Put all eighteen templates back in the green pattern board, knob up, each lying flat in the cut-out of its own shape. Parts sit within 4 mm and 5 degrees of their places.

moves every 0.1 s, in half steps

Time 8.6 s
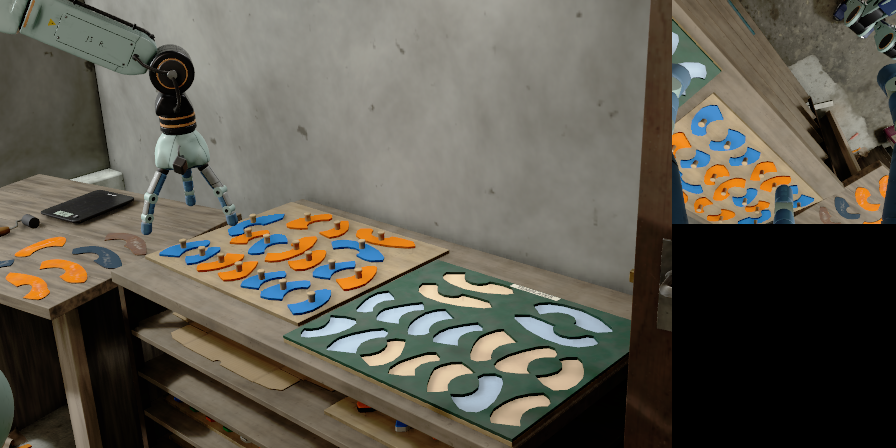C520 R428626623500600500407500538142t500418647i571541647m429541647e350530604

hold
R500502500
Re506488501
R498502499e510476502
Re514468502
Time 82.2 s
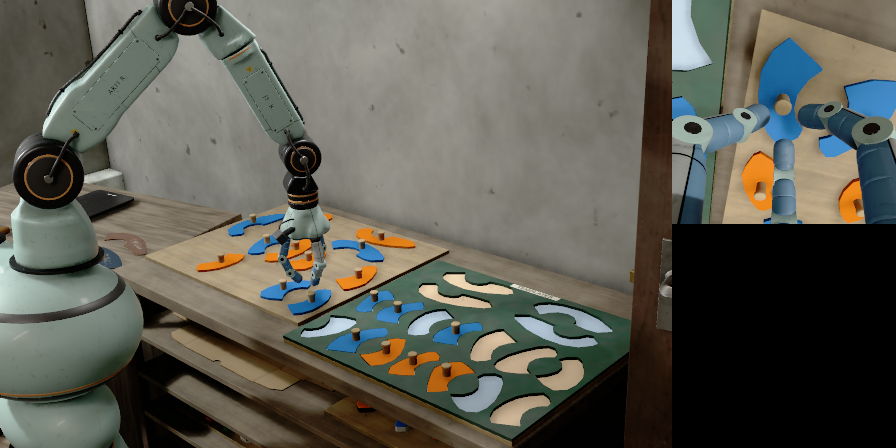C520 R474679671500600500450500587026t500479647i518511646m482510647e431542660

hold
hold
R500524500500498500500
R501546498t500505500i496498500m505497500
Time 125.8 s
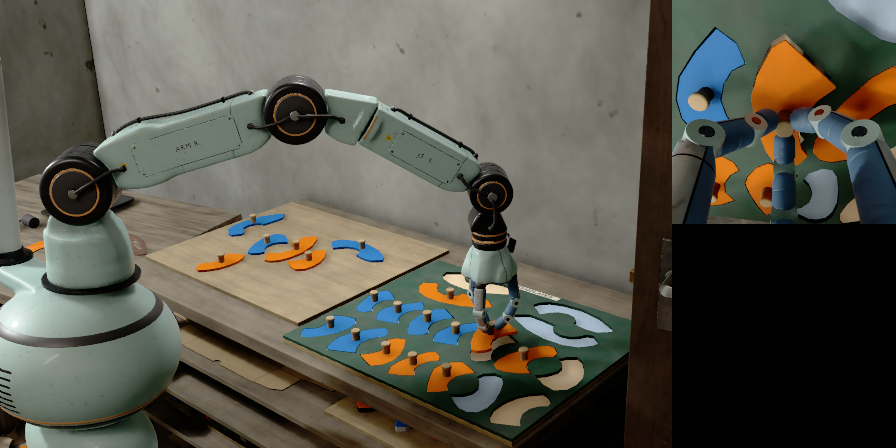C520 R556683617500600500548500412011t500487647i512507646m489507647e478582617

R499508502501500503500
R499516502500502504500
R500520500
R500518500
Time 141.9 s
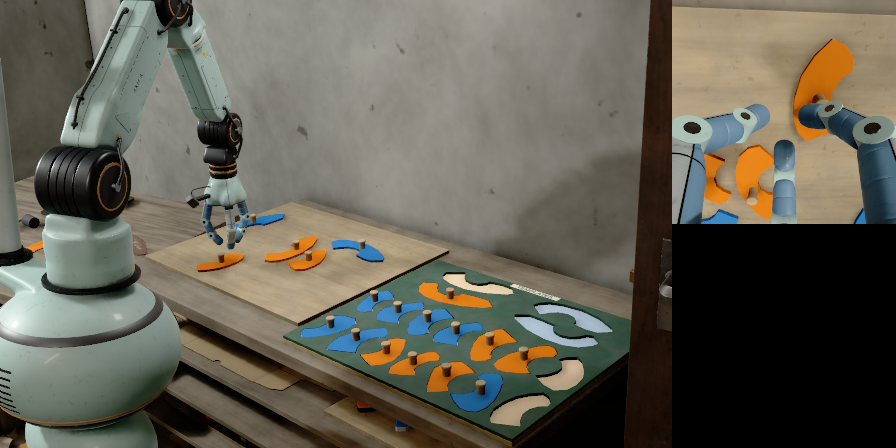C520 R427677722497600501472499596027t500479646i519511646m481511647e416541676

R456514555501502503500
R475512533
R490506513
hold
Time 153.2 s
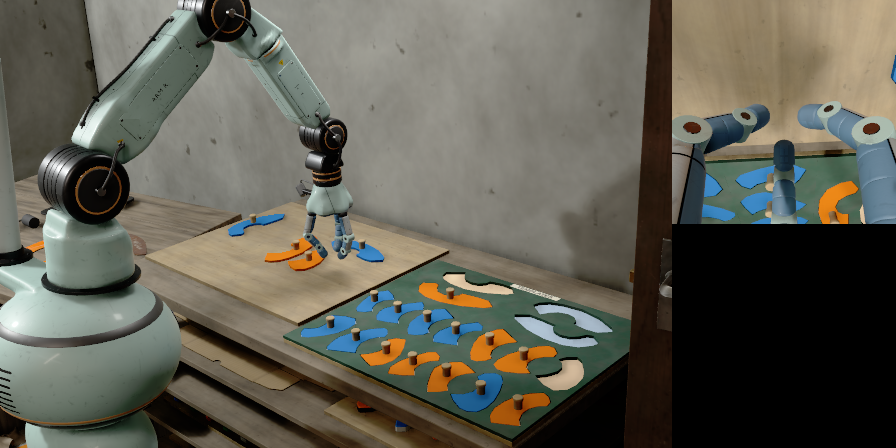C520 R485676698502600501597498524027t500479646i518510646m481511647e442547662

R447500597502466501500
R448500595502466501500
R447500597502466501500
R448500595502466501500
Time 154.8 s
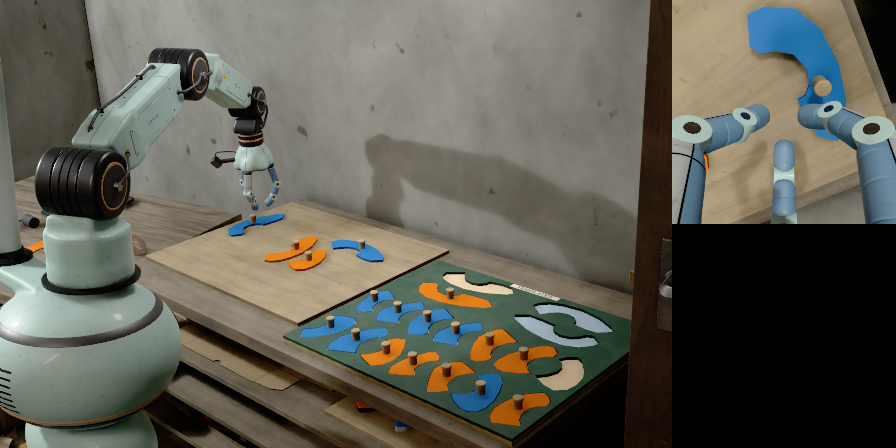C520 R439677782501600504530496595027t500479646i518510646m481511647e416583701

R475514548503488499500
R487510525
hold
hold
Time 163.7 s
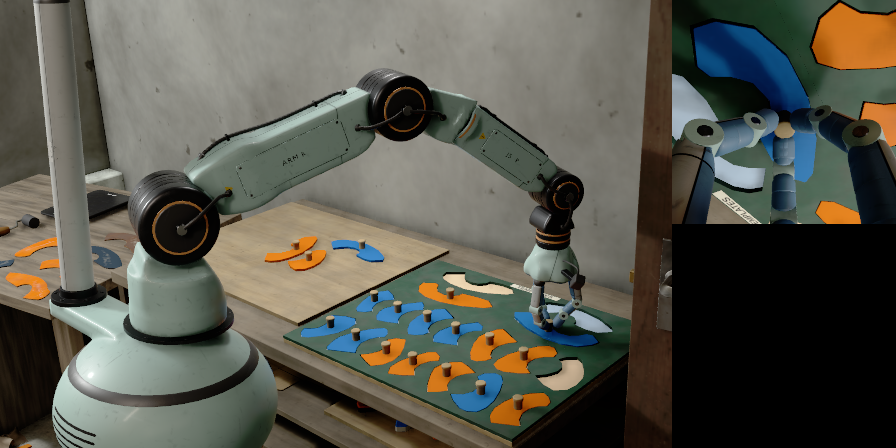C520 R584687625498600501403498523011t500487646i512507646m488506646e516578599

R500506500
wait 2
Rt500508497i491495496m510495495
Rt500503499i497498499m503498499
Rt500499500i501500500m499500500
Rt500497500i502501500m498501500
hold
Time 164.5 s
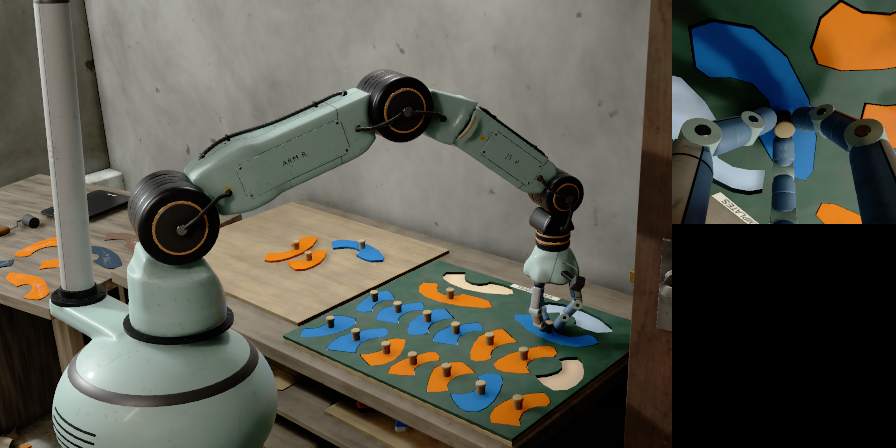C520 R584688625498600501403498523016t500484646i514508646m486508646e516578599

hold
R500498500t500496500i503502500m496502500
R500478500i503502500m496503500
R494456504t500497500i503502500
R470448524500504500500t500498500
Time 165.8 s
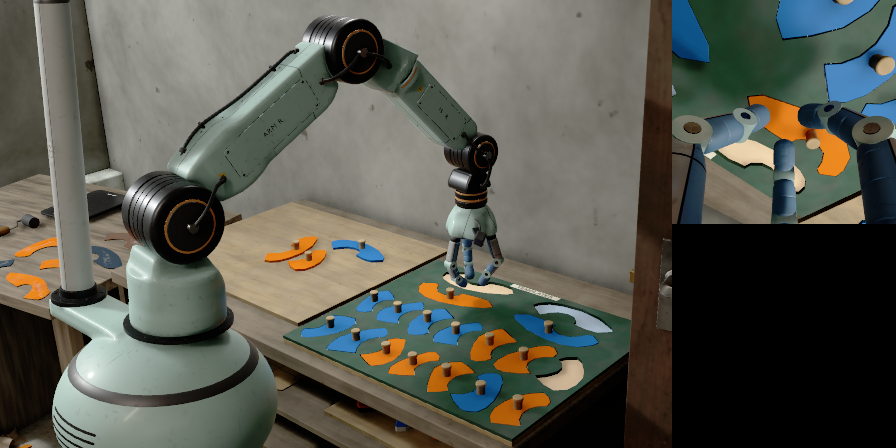C520 R550676654500600500413499549026t500479646i519510646m482510646e497557615

R415500576501524503500
R415500575499524502500
R416500573500524500500
R415500575500524500500
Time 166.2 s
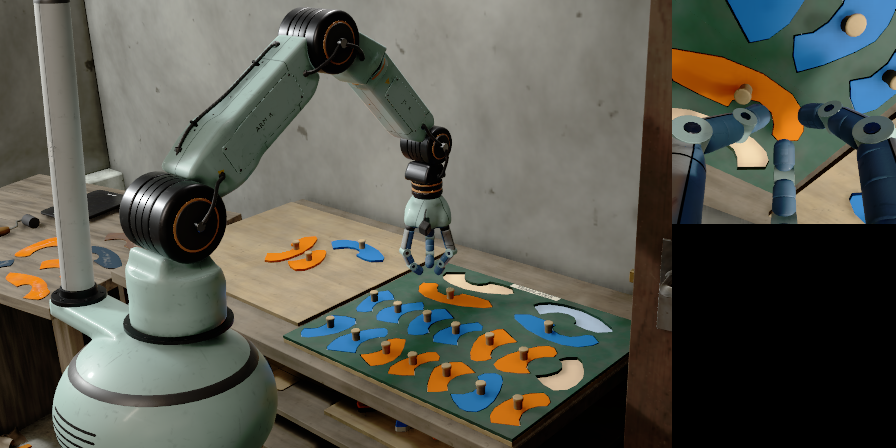C520 R531676671500600500423500564026t500479646i519510646m482510646e487555624

R416500573499522502500
R418502573501522503500
R418502573502524501500
R416500573500524500500
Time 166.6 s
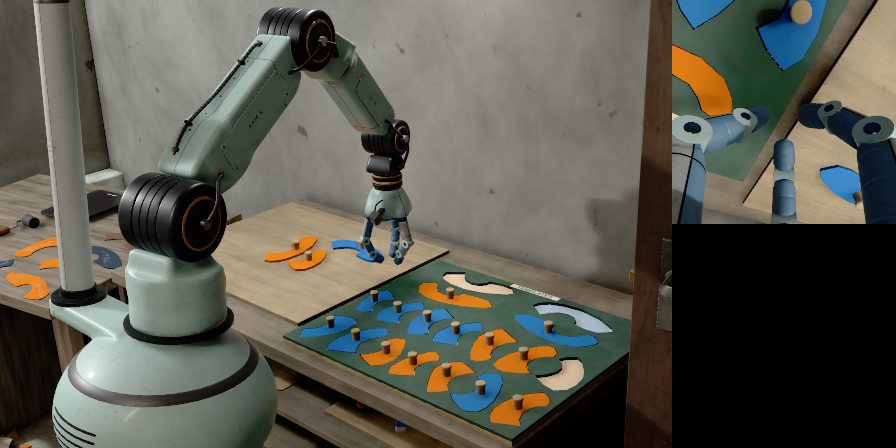C520 R513677687499600500436500577026t500479646i519510646m482510646e478556632

R415500575500524500500
R415500576502524501500
R416500573502524501500
R415500575500524500500
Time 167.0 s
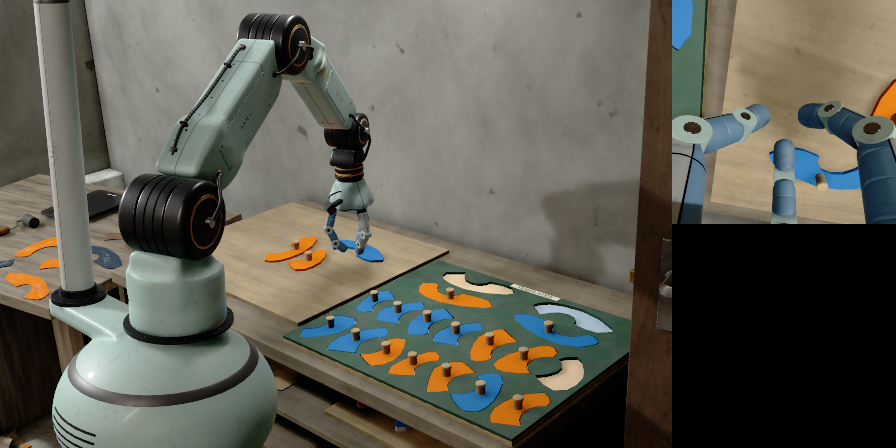C520 R494677703500600500451500587026t500479646i519510646m482510646e468559640

R415502575500524500500
R416504573502522501500
R423506567502520501500
R440510553500514500500
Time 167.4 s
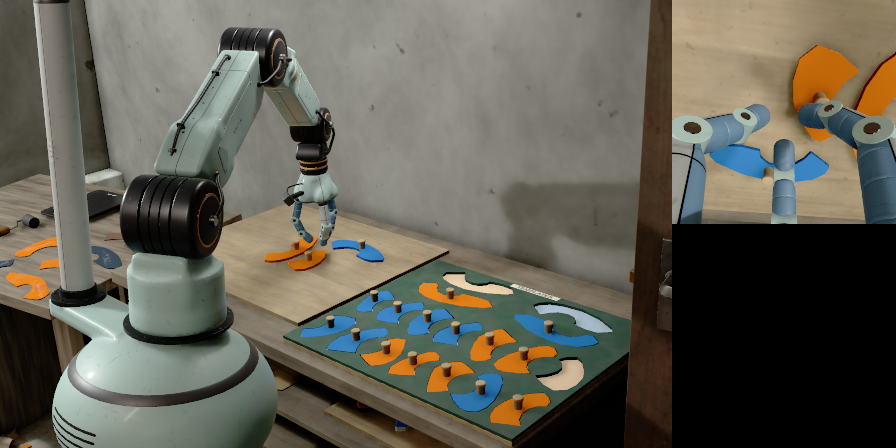C520 R476677718500600500466500594026t500479646i519510646m482510646e458566648

R458514536500508500500
R479512519502504501500
R493504506
hold
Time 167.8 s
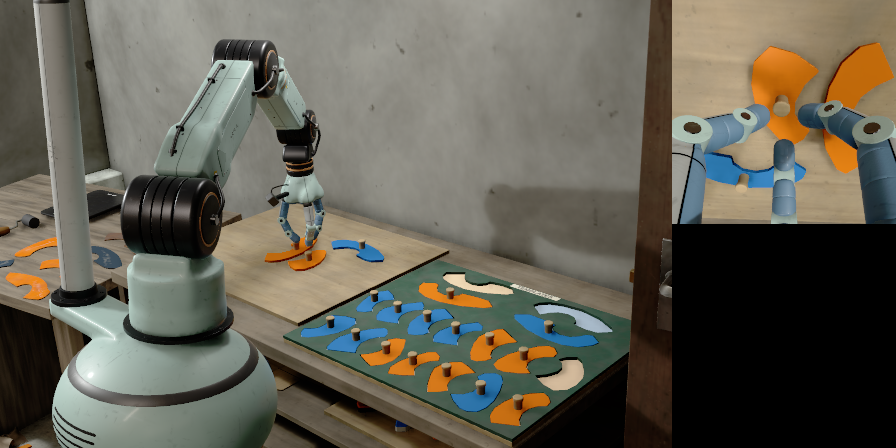C520 R470679723500600500470500595026t500479646i519510646m482510646e455571651

hold
R503512499500498500500
R505524498500496500500
R504530500
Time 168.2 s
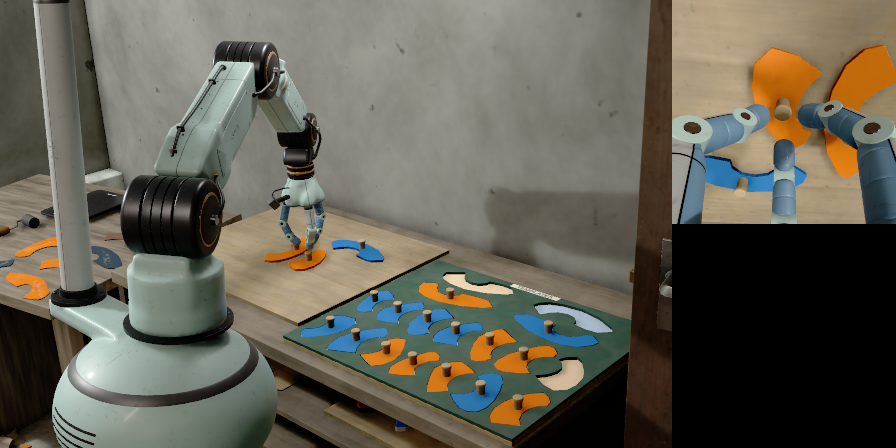C520 R471682723500600500469500595026t500479646i519510646m482510646e456572652

R502530501t500505500i496498500m504498500
R501528498
R500520500t500505500m504498500
R500510500t500505500i496498500m504497500
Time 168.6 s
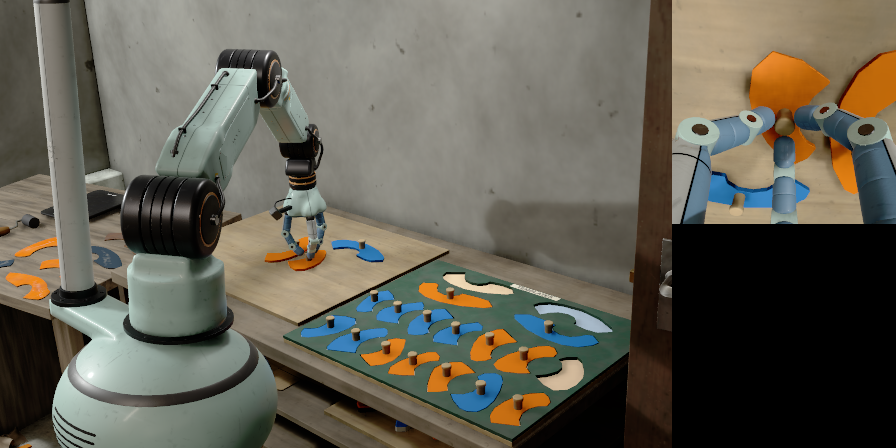C520 R471687723500600500468500595018t500484646i515509646m485509647e456576653

Rt500505500i496498500m504497500
R500500500t500502500i496498500m504497500
Rt500502499i498499499m503498499
Rt500506497i493496496m508495495
Rt500510495i488493493m513493492
Rt500511494i487493492m514492491
Rm513492492
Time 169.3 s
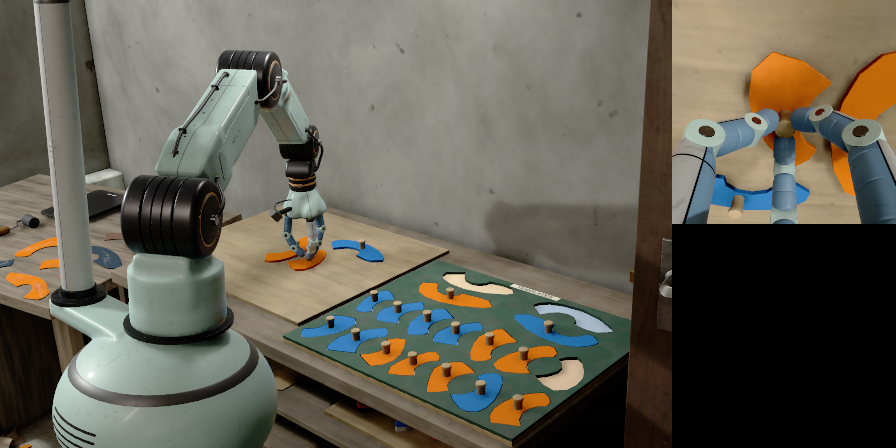C520 R471688723500600500468500595011t500487646i513507646m488507646e456576653

R500488500
R500468500t500510495
R513454484
R534450458
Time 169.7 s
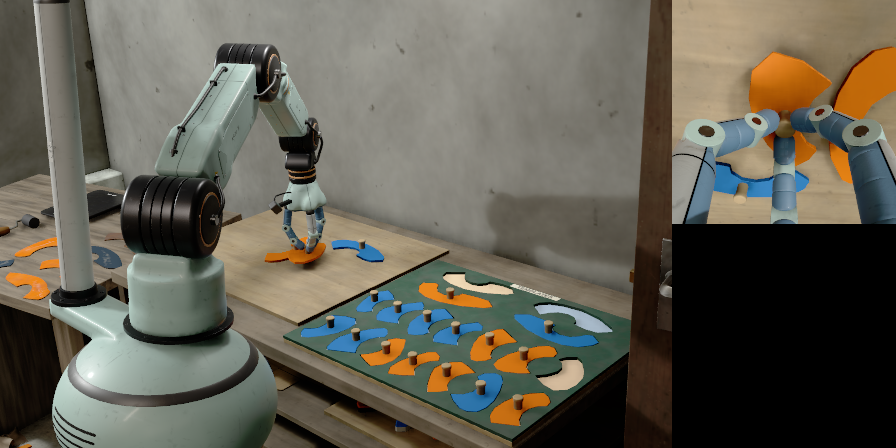C520 R472682722500600500468500595011t500487646i513507646m488507646e457571651

R552460435
R564478423
R568492418
R569498416
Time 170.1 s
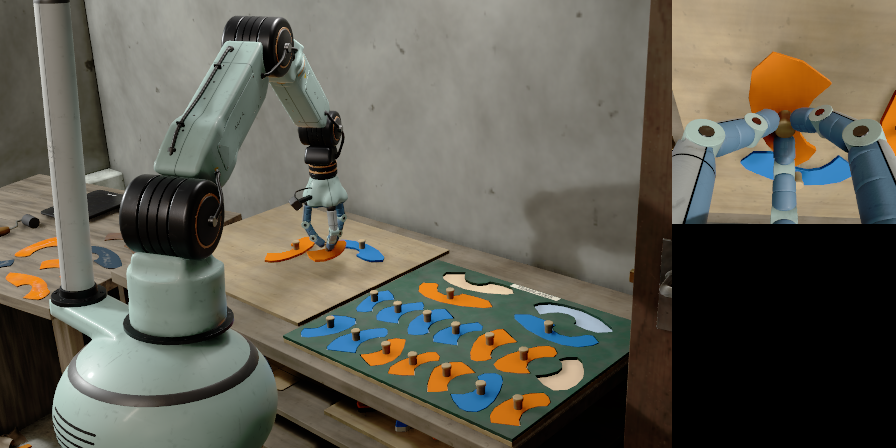C520 R485677706500600501468499595011t500487646i513507646m488507646e464559642

R567498416
R567498416
R569498416
R568500418
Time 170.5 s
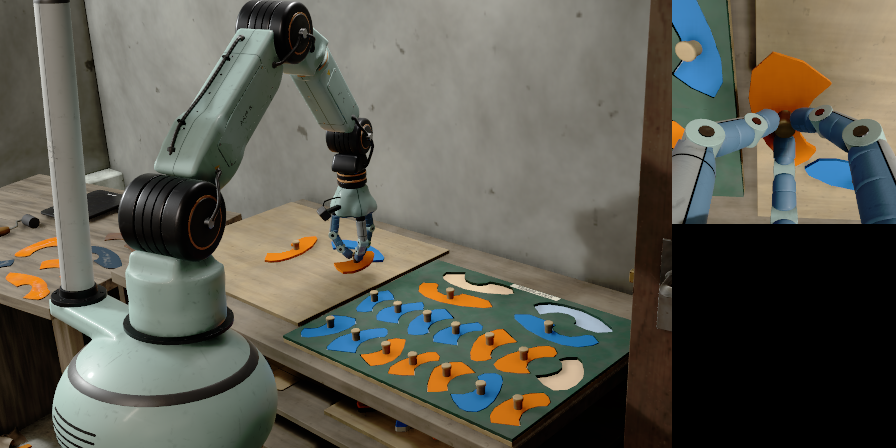C520 R500676688500600501468499595011t500487646i513507646m488507646e472552633

R569500416
R569498416
R567500416
R566500418
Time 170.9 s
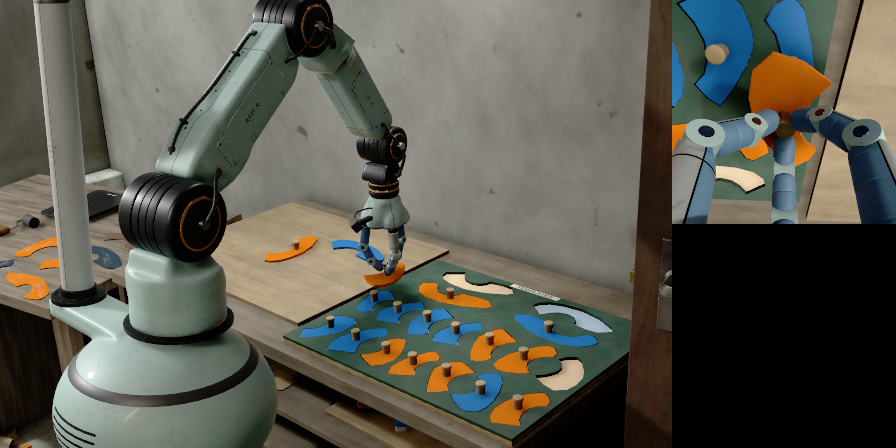C520 R515676670500600501468499595011t500487646i513507646m488507646e480548624

R568500418
R568500418
R566498418
R568498414
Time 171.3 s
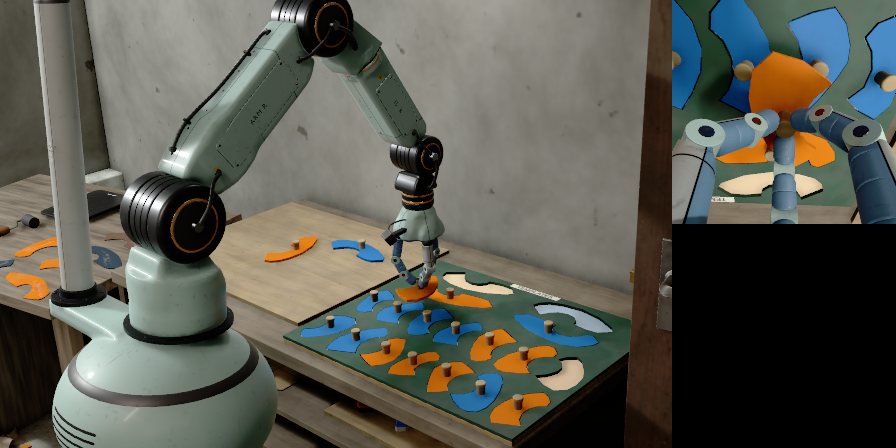C520 R530676652500600501468499595011t500487646i513507646m488507646e488547615

R566500418
R569500416
R569500416
R567500416
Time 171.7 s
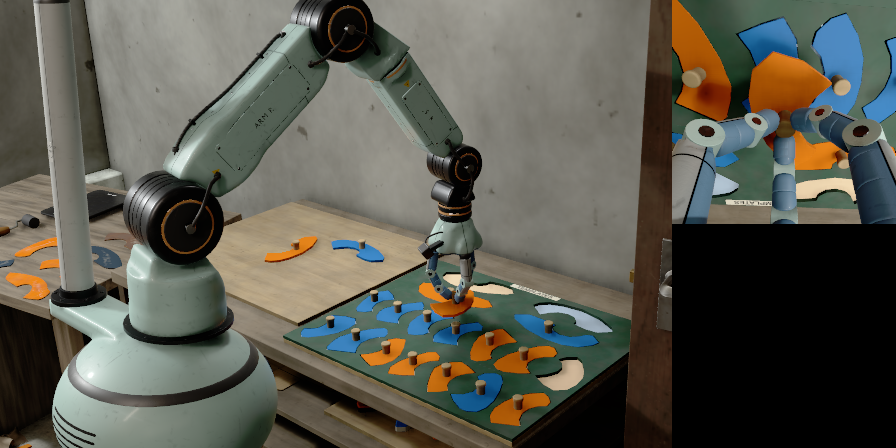C520 R545676633500600501468499595011t500487646i513507646m488507646e496548605

R566498418
R568498418
R569500416
R569500416
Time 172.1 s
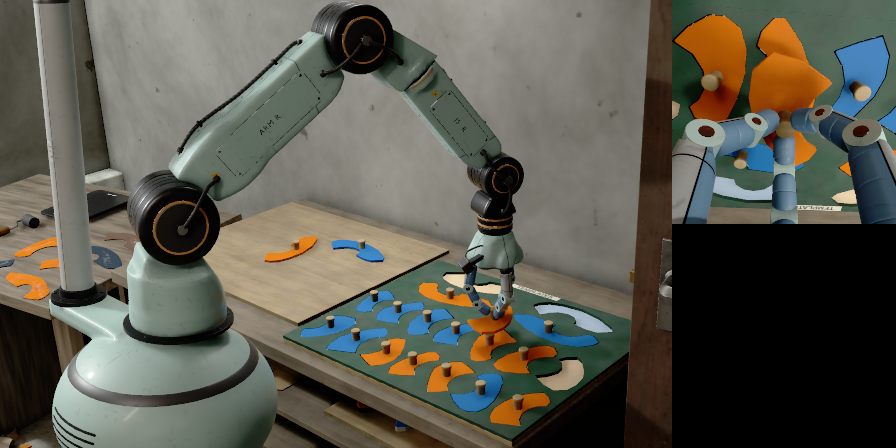C520 R560676615500600501468499595011t500487646i513507646m488507646e503551595

R566498418
R566500418
R568504418
R565514419498498499500
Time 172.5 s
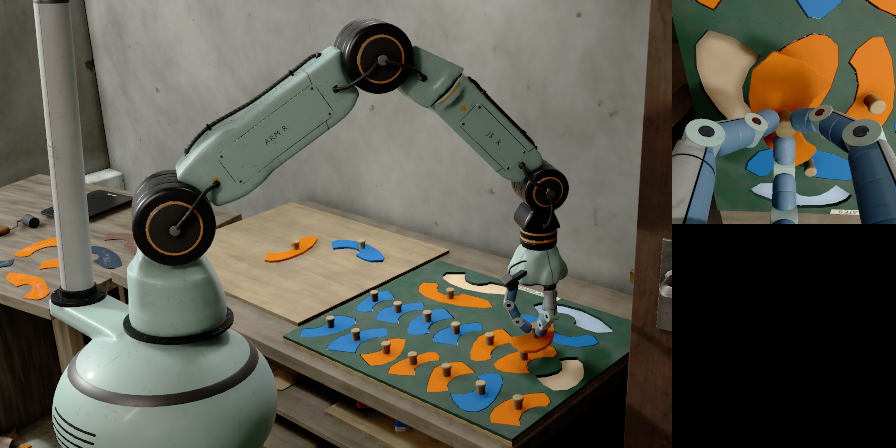C520 R575676597500600501468499595011t500487646i513507646m488507646e510557585

R551524437
R529534463
R513530484
R504514495
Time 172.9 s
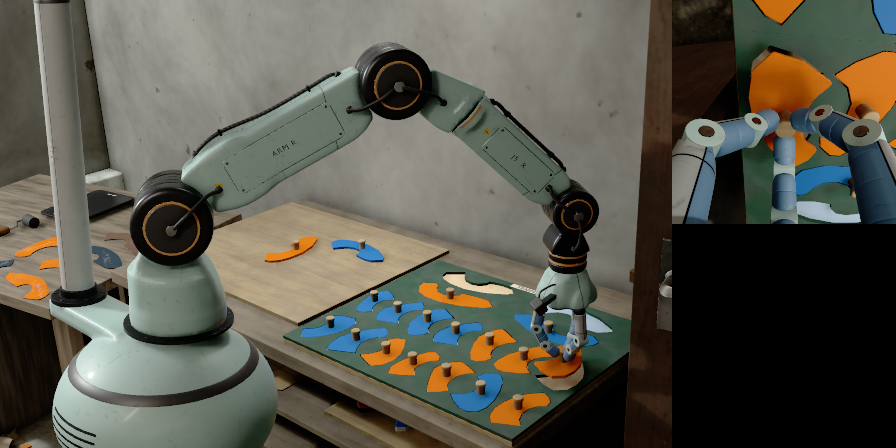C520 R582682588500600500467500594011t500487646i513507646m488507646e516565581

hold
hold
hold
R500508500501500498500
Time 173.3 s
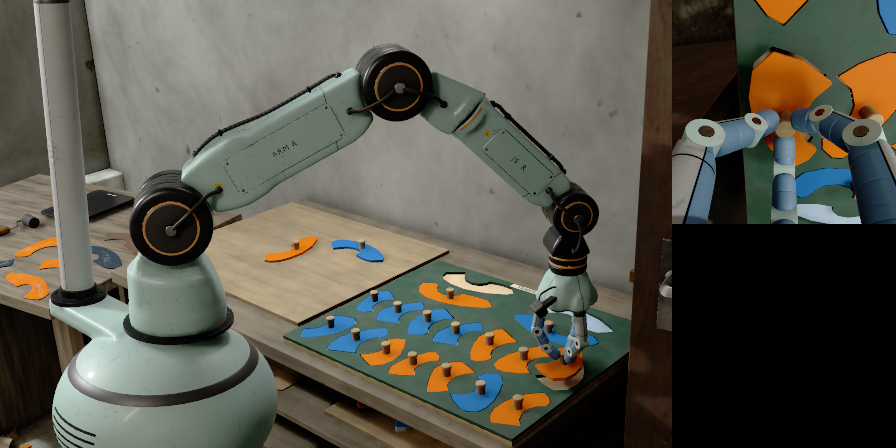C520 R582683588500600500467500594011t500487646i513507646m488507646e516565581

R501516498
R501518498501500498500
R502516501
R500516500
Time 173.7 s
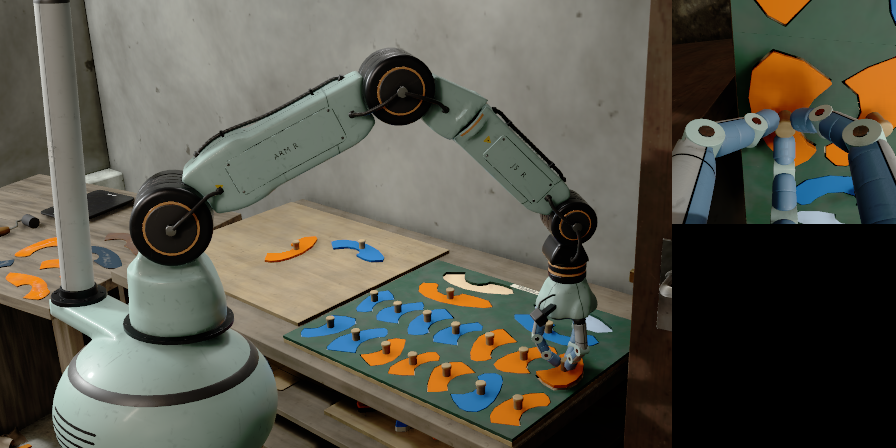C520 R582686587501600501467500594011t500487646i513507646m488507646e516567580

R500512500
R500506500
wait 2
R500500500t500505498i494496497m507496496
Rt500499500i499500500m501500500
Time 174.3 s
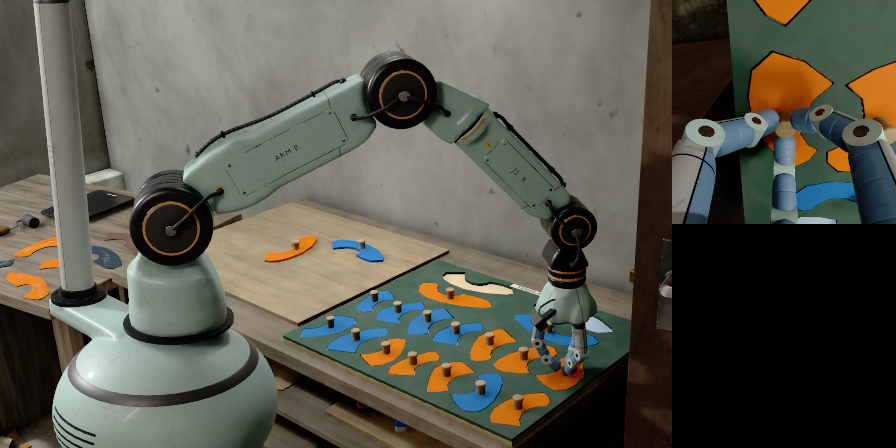C520 R582688587501600501467500594012t500487646i513507646m488507646e517568580

Rt500498500i502501500m498501500
Rt500497500i502502500m497501500
hold
Ri501501500
R500488500t500496500i503501500m496502500
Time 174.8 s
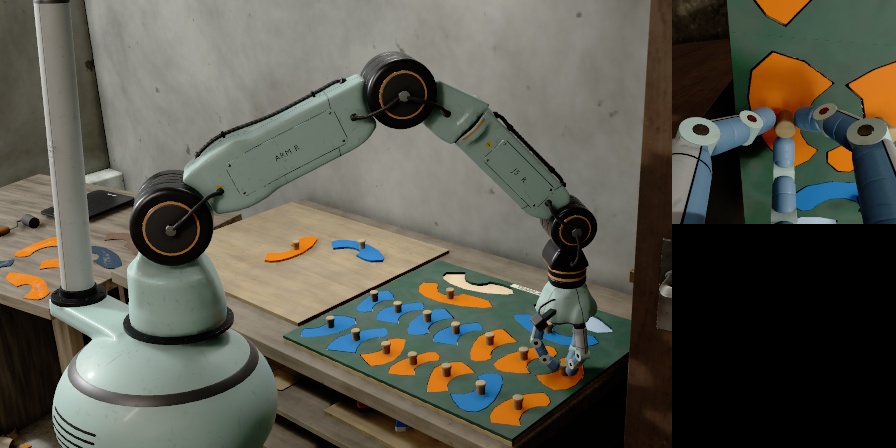C520 R582688587501600501467500594018t500483646i515509646m485508647e517568580

R500468500t500496500i503501500
R487452514500502500500t500496500m497502500
R466446542500504500500
R449458567500510500500i501501500
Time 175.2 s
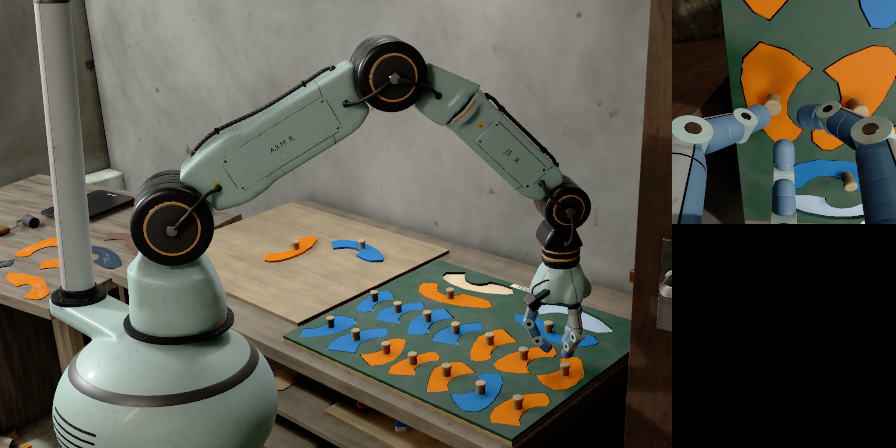C520 R579679591502600501469500595026t500479646i518510646m482510647e512560583

R440480579499516502500
R435492585501522503500
R433498589502526501500
R431500590502526501500
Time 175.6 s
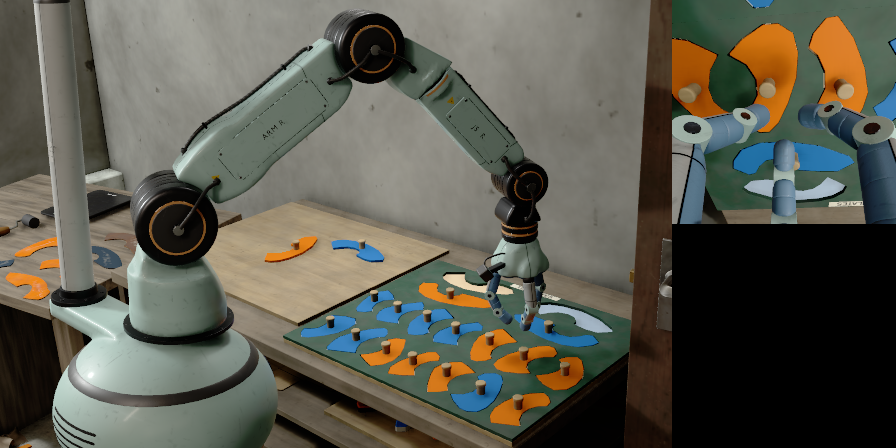C520 R565676610502600501484500599027t500479646i518511646m482511647e505552592

R432500586501526503500
R431500588501528503500
R434502587501528503500
R432502586502526501500
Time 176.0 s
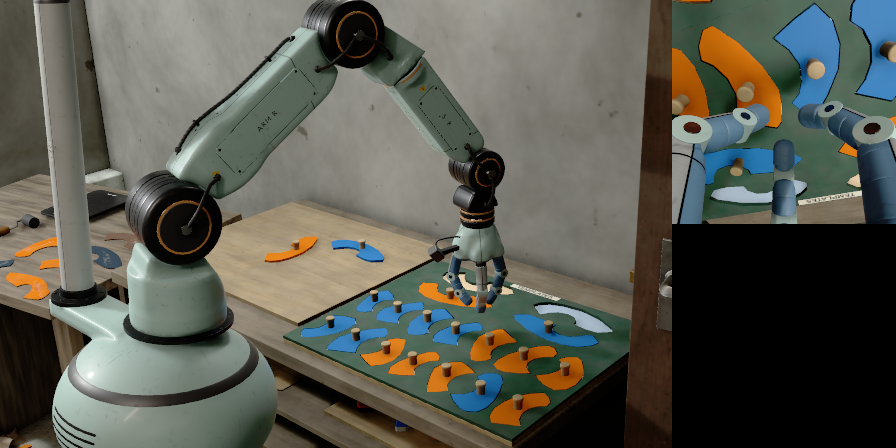C520 R550676628501600500505500600027t500479646i518511646m482511647e498549603

R434500587502526501500
R431500588502528501500
R432500586499526502500
R434500587501526503500
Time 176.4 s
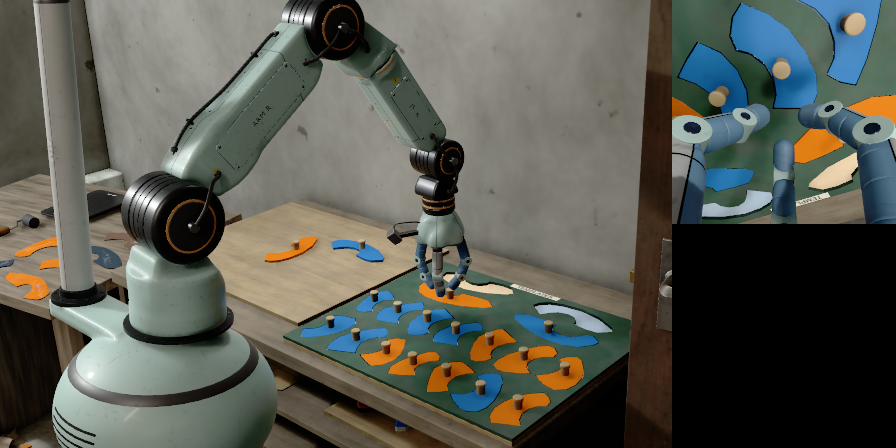C520 R536676647501600500524500597027t500479646i518511646m482511647e490548613

R434502587502526501500
R432502586502526501500
R431500588502528501500
R432500586502528501500
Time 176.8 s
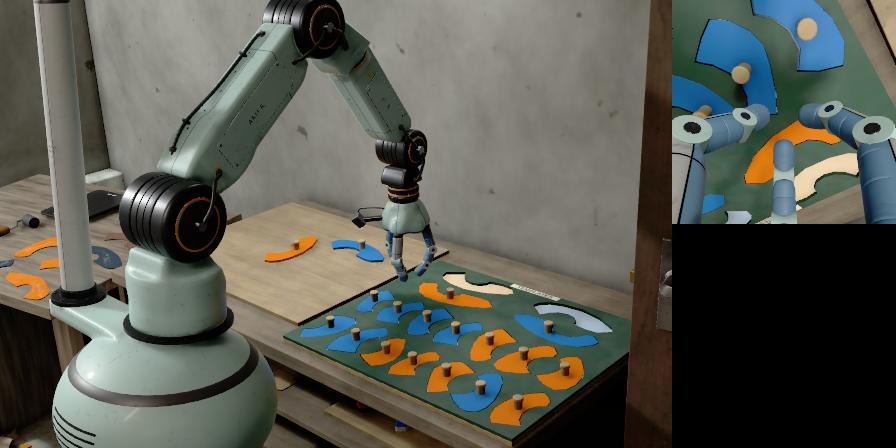C520 R521676666501600500544500590027t500479646i518511646m482511647e482549622

R435500585502526501500
R434500587501526503500
R431502588501528503500
R432502586502526501500
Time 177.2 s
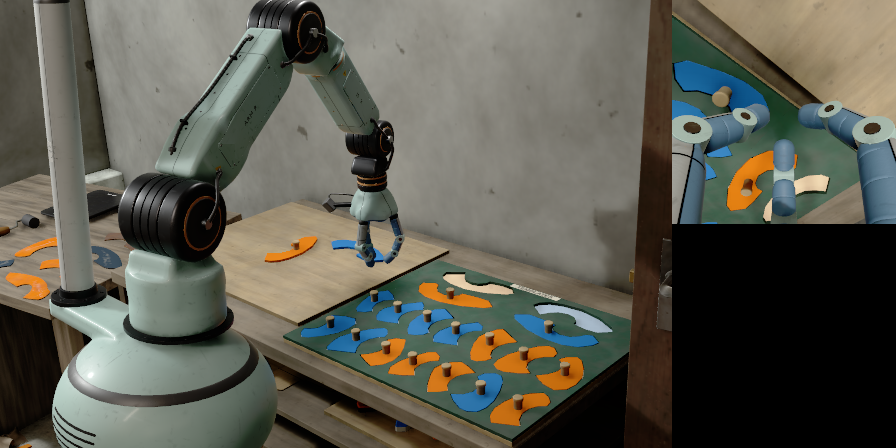C520 R506676685500600500561500579027t500479646i518511646m482511647e475553632

R431500588502526501500
R435500585502526501500
R434502587500528500500
R433500589500528500500
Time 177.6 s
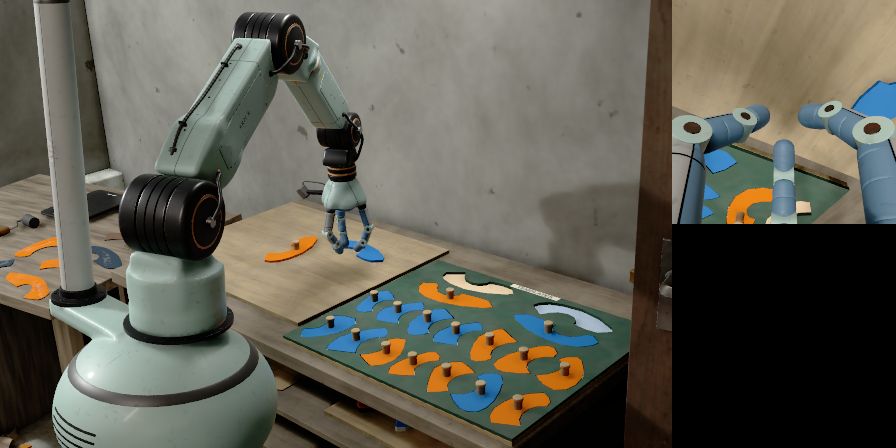C520 R491677704501600500576500565027t500479646i518511646m482511647e467559641

R431500588502526501500
R432502586502526501500
R431502588502526501500
R434502587502526501500
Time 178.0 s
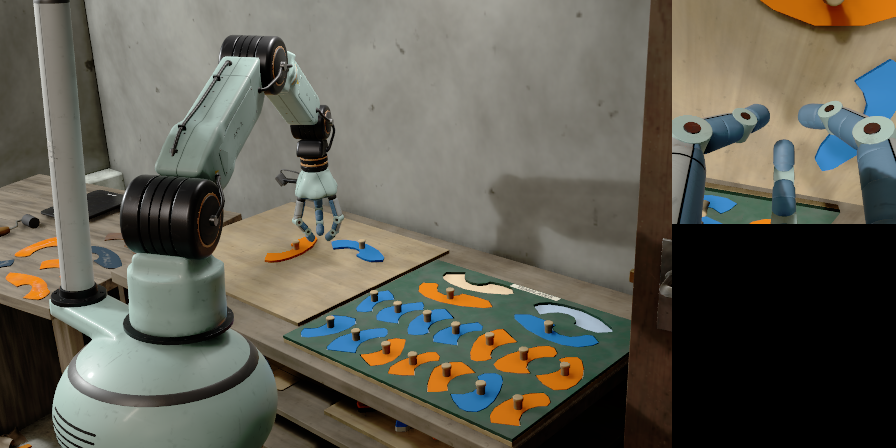C520 R477677723500600500587500549027t500479646i518511646m482511647e458570650

R436504583502524501500
R443510571502520501500
R459514554502512501500
R477512534502506501500
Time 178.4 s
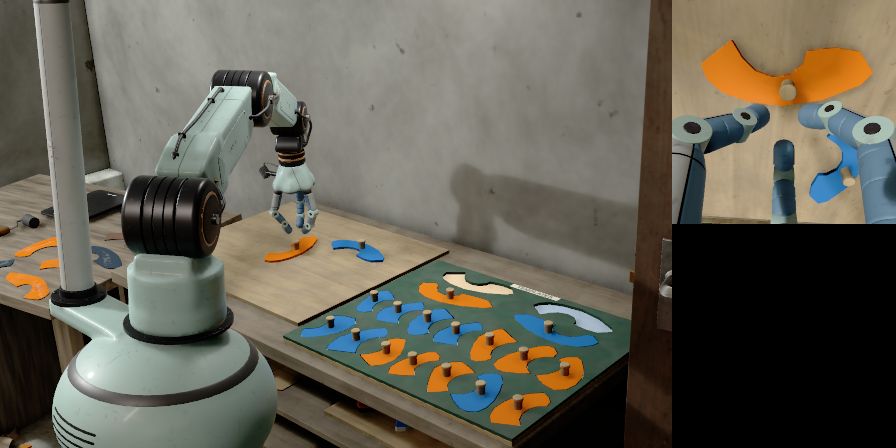C520 R465678738500600500594500535027t500479646i518511646m482511647e451587658

R490506513
hold
hold
hold
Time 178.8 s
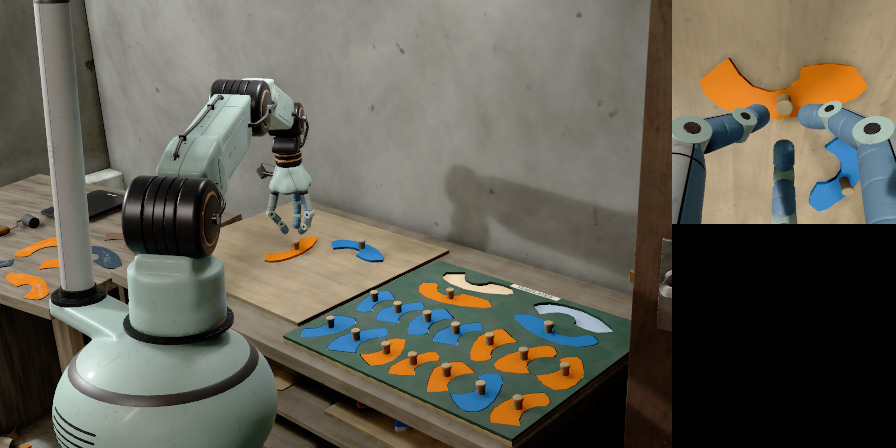C520 R463679740500600500594500535027t500479646i518511646m482511647e451589658

R502524501500498500500
R500544500t500505500i496498500m504498500
R500544500500498500500
R500530500t500505500m504498500
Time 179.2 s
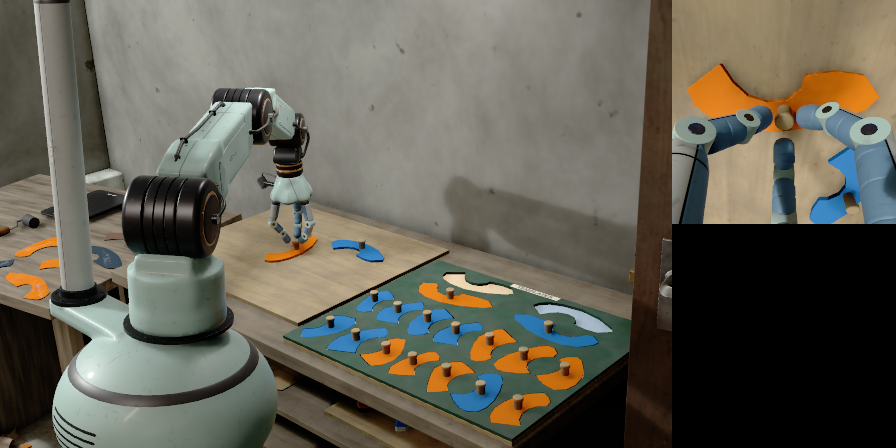C520 R463686740500600500593500536021t500482646i516509646m484509647e451594659

R500514500t500505500i496498500m504497500
Rt500505500i496498500m504497500
Rt500505500i496498500m505497500
Rt500502499i498499499m503498498
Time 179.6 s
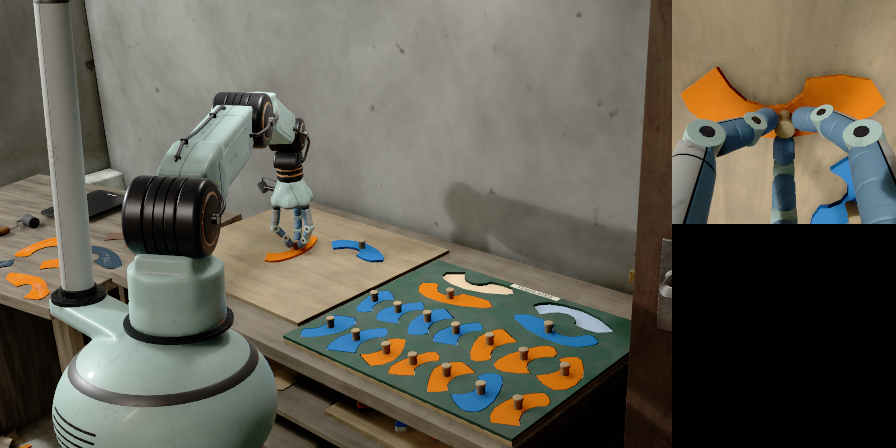C520 R463688740500600500593500536014t500486647i513508647m487508648e451595659

Rt500506497i493495496m508495495
Rt500509494i488492492m513492491
R500498500t500511494i487492492m514492492
R502480501t500510495
R506460496m513493493
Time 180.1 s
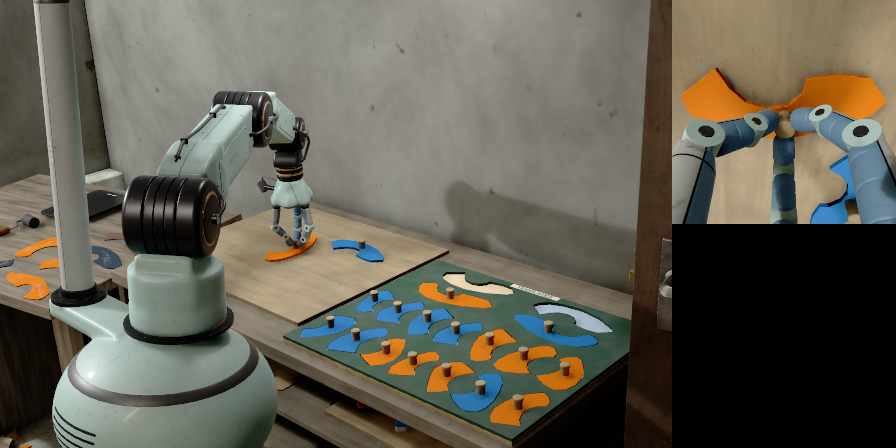C520 R463686740500600500593500536011t500487646i513507646m488507646e451594659

R528450481500506500500
R554452465500512500500
R573468451499524502500
R583484444499536502500
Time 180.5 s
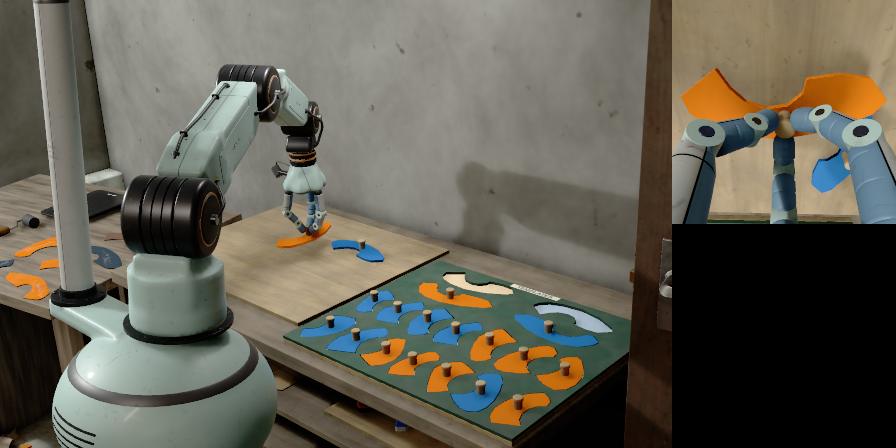C520 R474677733499600501596500526011t500487646i513507646m488507646e457581655

R586494443498542499500
R589498440498546499500
R586500442498546499500
R586498442500548500500
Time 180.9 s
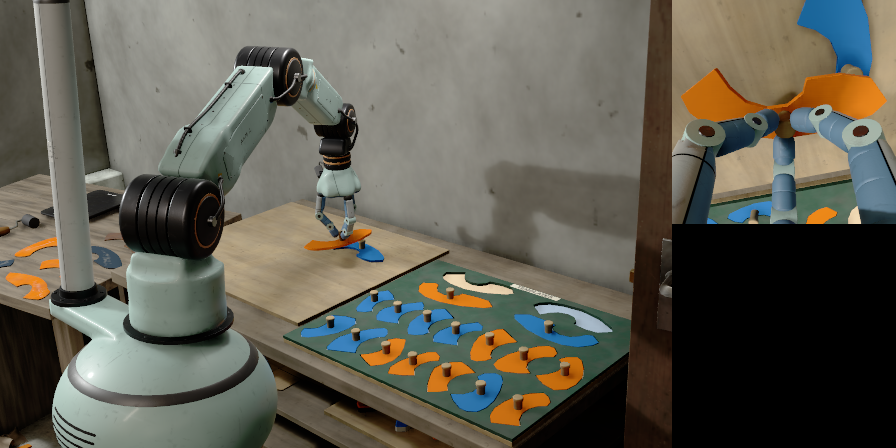C520 R493677721500600500600500493011t500487646i513507646m488507646e467573649

R586498443500548500500
R586500443498548499500
R588498442498548499500
R586498442500546500500
